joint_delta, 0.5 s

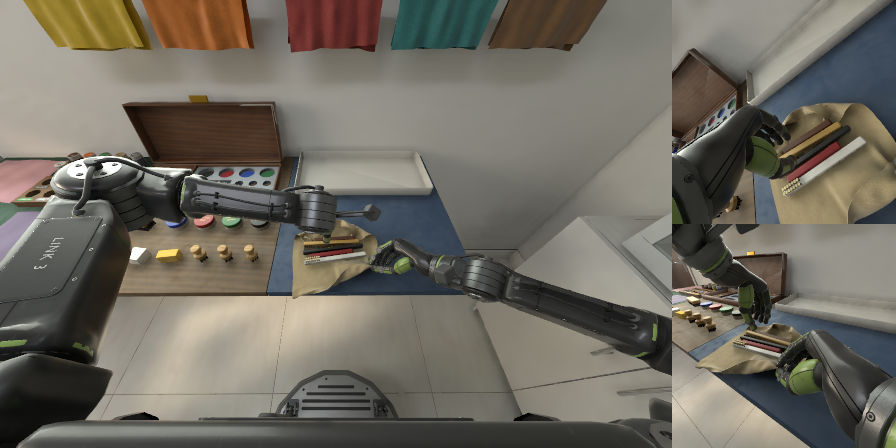R joints 36 67 -67 128 35 -19 72, 386 -100 843, -1 68 -73, 95 24 21, 0, tips 16 46 121, 21 58 125, 4 54 124, -12 52 121, -28 55 109. L joints 90 22 -101 112 47 -84 99, 471 25 867, 2 1 -100, -100 -6 -2, 24, tips 15 -27 125, 21 -66 125, 4 -67 125, -13 -67 121, -27 -70 110. Torso joints 364. Base. Head 0 49. Camera 100 -1 1330, 66 0 -75, 0 -100 0

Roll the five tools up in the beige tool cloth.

Rt501508497i500492497m500499499r500500500l500500500 L485473504483512495506515t500508500i500492500m500493500r500493500l500493500
